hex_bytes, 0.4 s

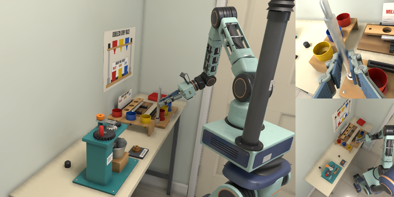R 110 494 1303, -85 50 -17, -20 -1 98, 15. Camera 621, 2 34 94, 100 -7 0

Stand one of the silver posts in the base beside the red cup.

6D88008A2800800800FF8
